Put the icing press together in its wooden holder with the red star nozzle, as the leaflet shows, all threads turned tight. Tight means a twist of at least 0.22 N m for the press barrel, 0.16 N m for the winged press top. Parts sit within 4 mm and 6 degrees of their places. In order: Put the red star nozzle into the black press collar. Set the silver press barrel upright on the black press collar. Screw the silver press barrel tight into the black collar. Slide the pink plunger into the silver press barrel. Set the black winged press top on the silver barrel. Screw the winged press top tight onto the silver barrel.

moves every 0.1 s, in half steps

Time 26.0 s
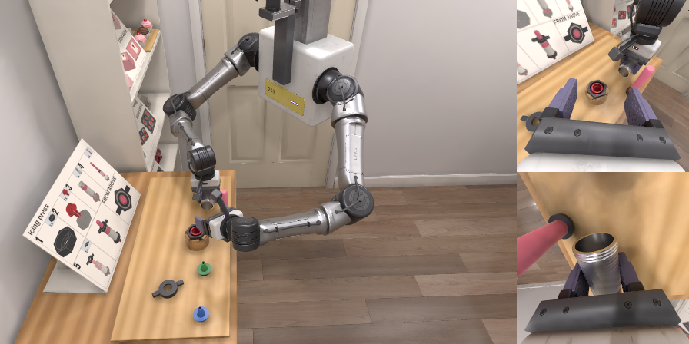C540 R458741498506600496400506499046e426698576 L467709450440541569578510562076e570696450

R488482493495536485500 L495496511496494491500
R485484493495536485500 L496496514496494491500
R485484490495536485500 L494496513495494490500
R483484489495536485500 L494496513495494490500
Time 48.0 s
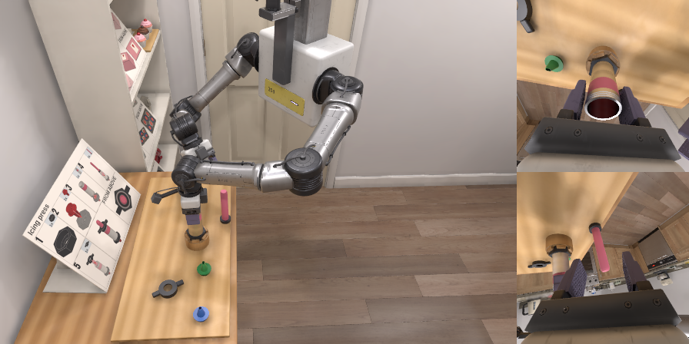C540 R461716503544583466576487564059e427712591 L453723461500600500489500599054e533666450

hold
hold
L500500500500480500500e500496500
L500500500500448500500
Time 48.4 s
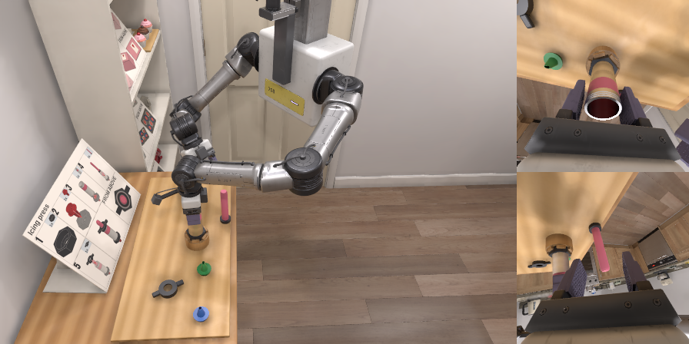C540 R461716503544583466576487564059e427712591 L453722461500600500479500598054e533665450

L500500500500418500500
L500502500500398500500e500502500
L500500500500390500500
L500498500500388500500
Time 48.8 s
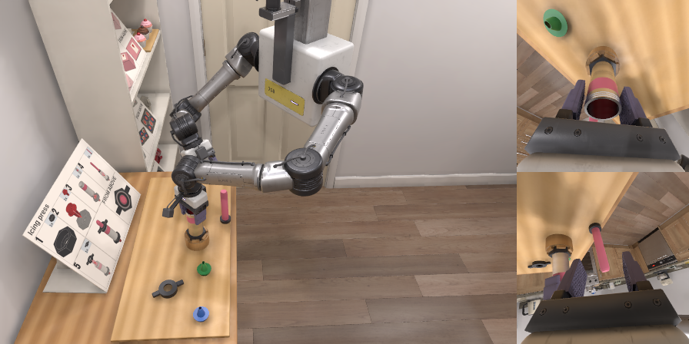C540 R461716503544583466576487564059e427712592 L453723461500600500419500558054e533666450

L500500500500386500500e500502500
L500500500500386500500
L500500500500386500500
L500500500500386500500
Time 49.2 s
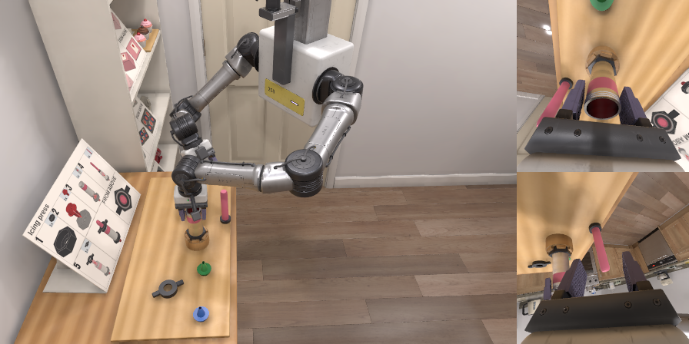C540 R461716503544583466576487564059e427712591 L453723461500600500402500479054e533667450

L501500498500386500500e500502500
L500500500500386500500
L500500500500386500500
L500500500500386500500e497502501
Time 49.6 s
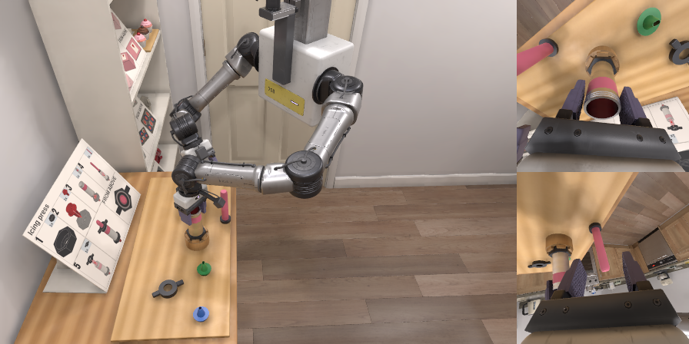C540 R461716503544583466576487564059e427712591 L453723461500600500450500414054e533668451

L500500500500386500500
L500500500500386500500
L500500500502386501500
L500500500502386501500
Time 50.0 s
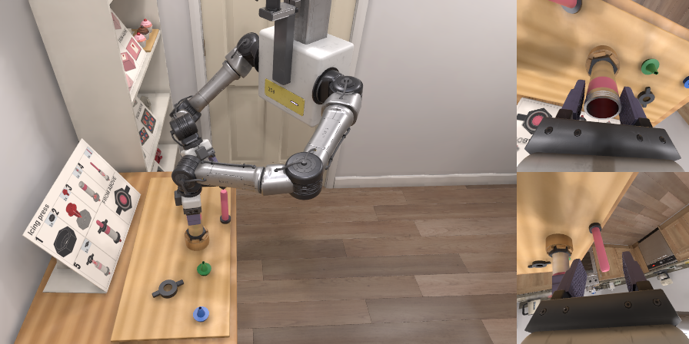C540 R461716503544583466576487564059e427712591 L453722461500600500530500405054e534669451

L500500500500386500500e500500500
L500500500501386498500
L500500500500386500500
L500500500500386500500
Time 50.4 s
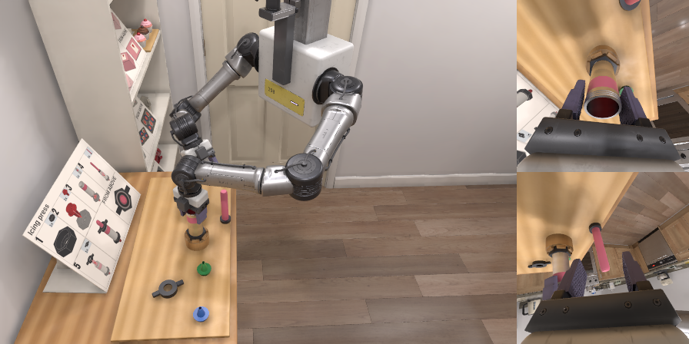C540 R461716503544583466576487564059e427712591 L453723461500600500591500458054e534671451

R500500500 L500500500500386500500
L500500500500386500500e502506501
L500500500500392500500
L500500500500404500500
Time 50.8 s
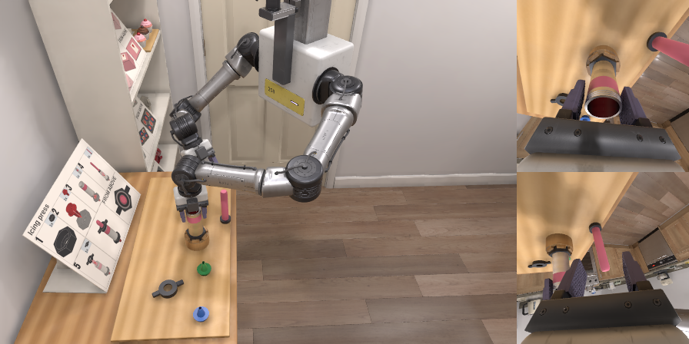C540 R461716503544583466576487564059e427712591 L453722461500600500594500535054e534672451

L500502500500430500500
L500500500500466500500
L500500500
hold
hold
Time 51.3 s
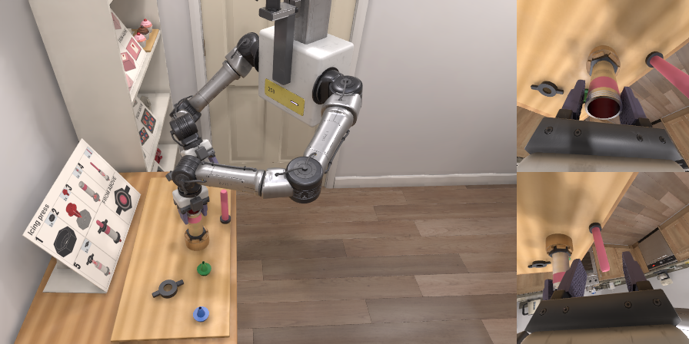C540 R461716503544583466576487564059e427712591 L453723461500600500583500556054e534674451

L500500500500500500488
hold
hold
hold
hold
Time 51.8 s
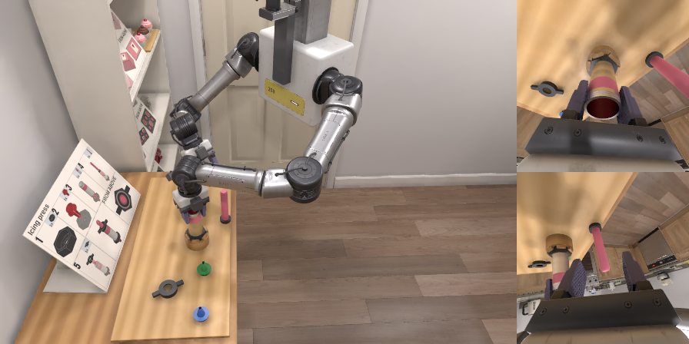C540 R461716503544583466576487564059e427712591 L453723461500600500583500556046e534674451

hold
L500500500500520500500
L500500500500552500495e501492498
L500500500500582500500
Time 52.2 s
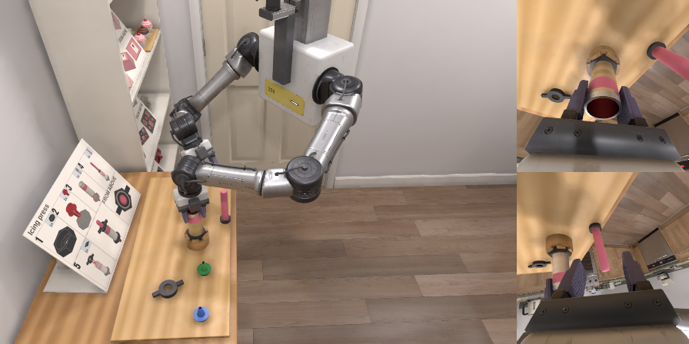C540 R461716503544583466576487564059e427712591 L453723461500600500591500541045e534673451

L500500500500602500500
L500500500500610500500e501490498
L500500500500614500500
L500500500500614500500
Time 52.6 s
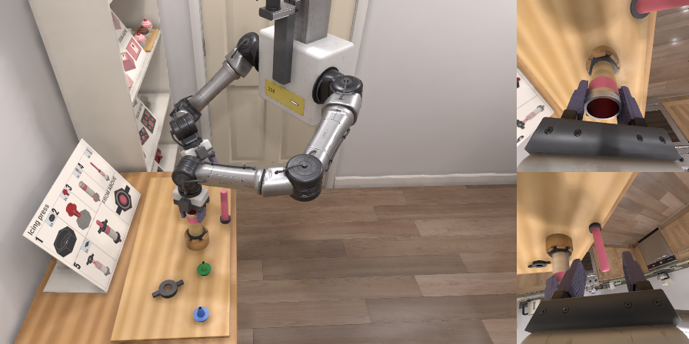C540 R461716503544583466576487564059e427712591 L453723461500600500590500456045e534672451

L500500500500614500500e498490499
L500500500500614500500
L500500500498614499500
L500500500498614499500e498488499
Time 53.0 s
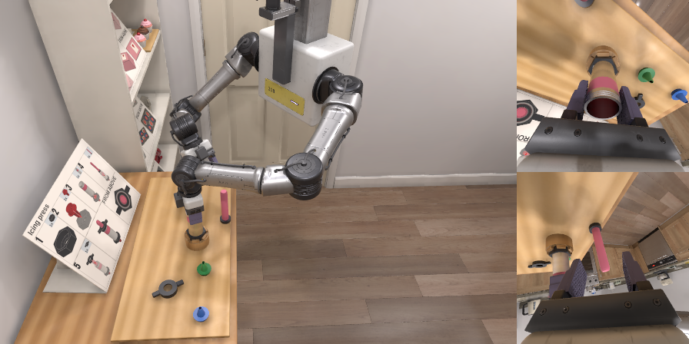C540 R461716503544583466576487564059e427712592 L453723461500600500528500404045e533670451

L501500498500614500500
L501500498500614500500
L501500498497614501500
L501500498497614501500e498490499
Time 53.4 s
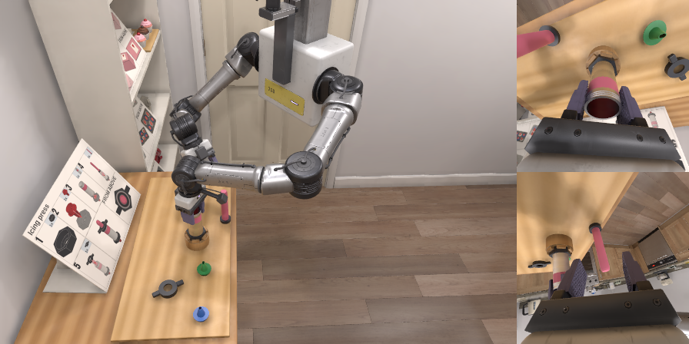C540 R461716503544583466576487564059e427712591 L453723461500600500458500409045e533669451

L501500498500614500500
L499500497500614500500
L498500499497614501500e500494500
L500500500497614501500
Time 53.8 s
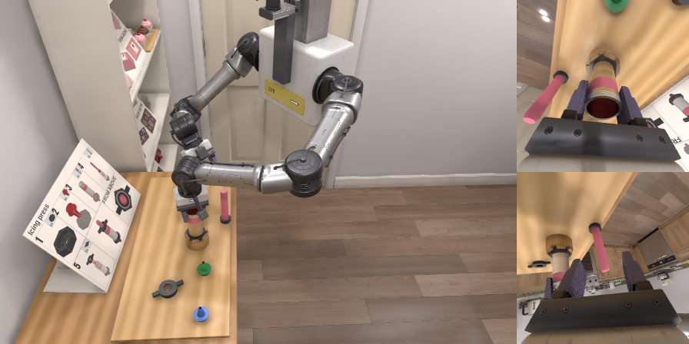C540 R461716503544583466576487564059e427712592 L453723461500600500402500480045e533667451

L498500499499614502500
L499500497500614500500e501490498
L499500497499614502500
L500500500499614502500
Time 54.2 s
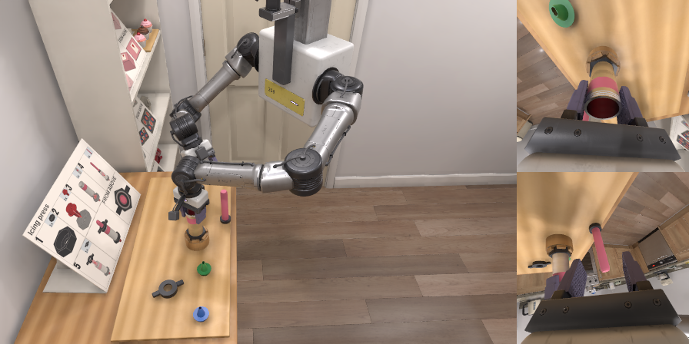C540 R461716503544583466576487564059e427712591 L453723461500600500419500559045e533666450

L500500500499614502500
L500500500500608500500e500494500
L498500499500598500500
L498500499500572500500
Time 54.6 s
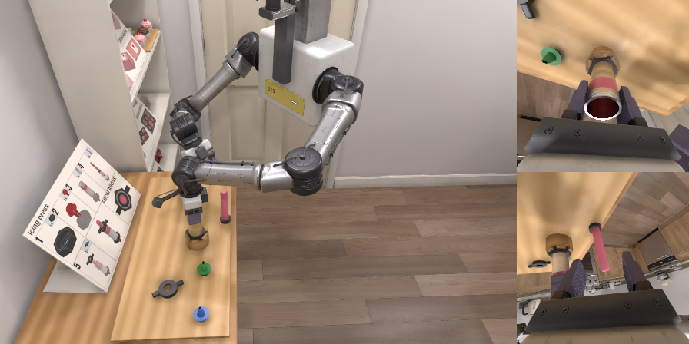C540 R461716503544583466576487564059e427712591 L452723461500600500479500598045e533665450

L500502500500536500506
hold
hold
hold
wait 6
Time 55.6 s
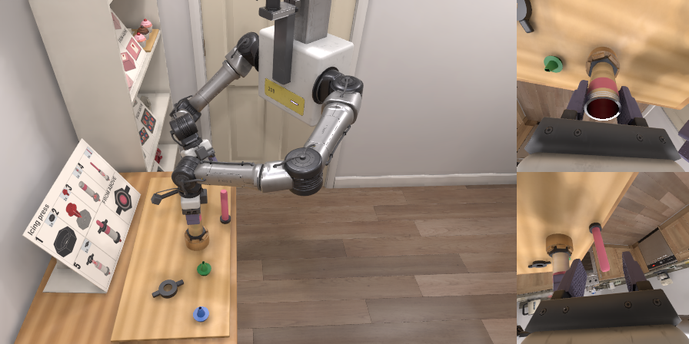C540 R461716503544583466576487564059e427712592 L452723461499600500488500599045e533665450

R500498500500500500488 L503500499498502499522
L503498499
R500496500 L500494500
L498494499
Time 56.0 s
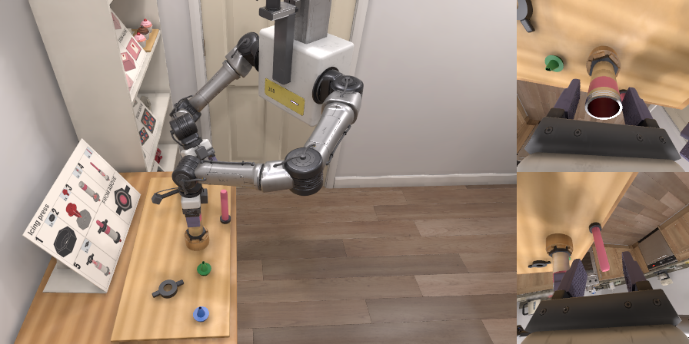C540 R461715503544583466576487564053e427711591 L453723461500600500489500599067e533665450

R502500497502502501500 L497492501
R505504496503504502500 L500488500
R508502491507506504500 L500472500
R511498486512510507500 L502456497500496500500
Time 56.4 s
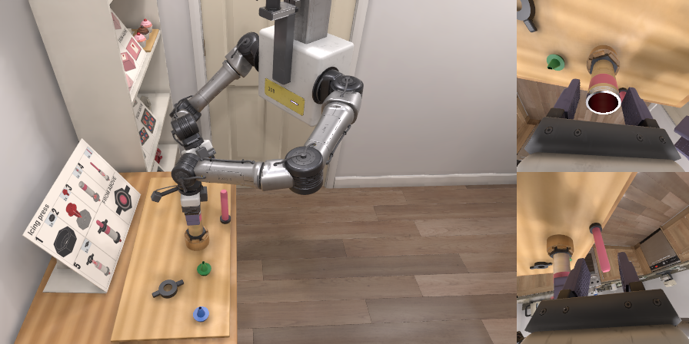C540 R462716502541585467578486562047e428711590 L453720461500600500489500599067e533664450

R514494478515514510500 L505450484500490500500
R517494473517518511500 L511456471500484500500e517472492
R520496472516520512500 L518480452500476500500e518482490
R519496474516520512500 L525504433500472500500
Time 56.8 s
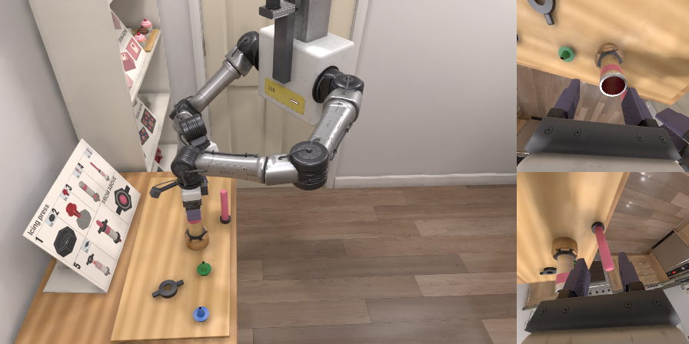C540 R465714497533590472584486552047e430707580 L454711457500600500480500598067e536658448

R518498476516520512500 L532532423500472500500
R520494475515520514500e515470453 L533542421500474500500
R519498474515520514500e509460456 L534556420500476500500
R519498477515520514500e503452457 L531560420500478500500
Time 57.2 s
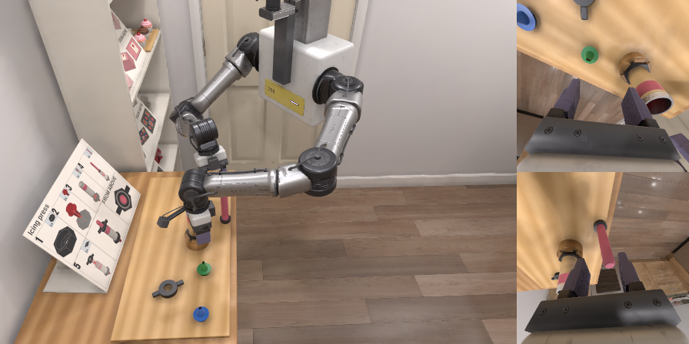C540 R469714491518596480593490535047e432701570 L461720439500600500459500591067e542663446

R517500477515520514500e502450459 L532562423500478500500
R518500478512520515500e507454459 L530560425500478500500
R514500481510518514500e508460465 L530556429499478502500
R512500484508514510500e509466470 L526548439499480502500
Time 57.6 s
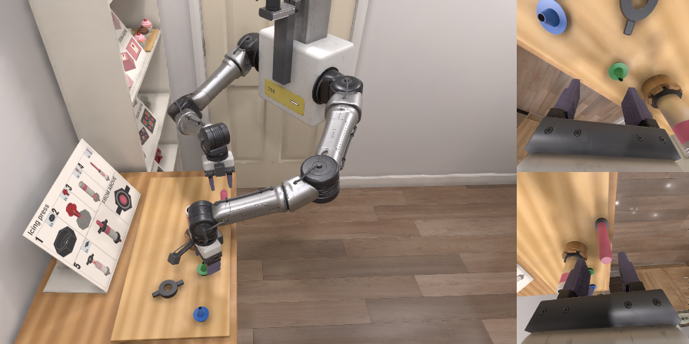C540 R473714487506599487598497521047e434691562 L468732423500600500445500583067e544669446

R509500489506510506500e506474480 L519532455498484499500
R504500493502506504500e500478488 L511520471498490499500
hold
hold
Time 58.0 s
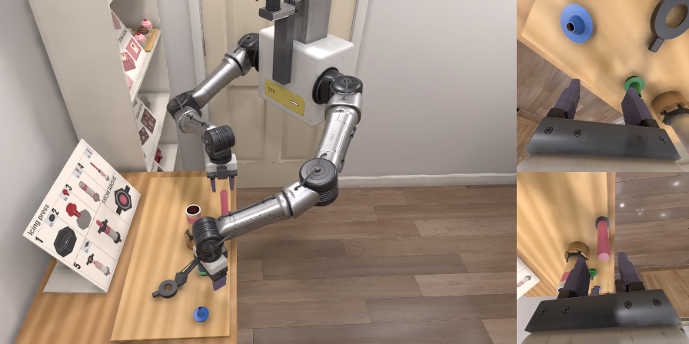C540 R474714485502599490599500516047e434687559 L471737416500600500438500578067e544672447

R502500501500500500500 L500500500
hold
R500500500
R500508500
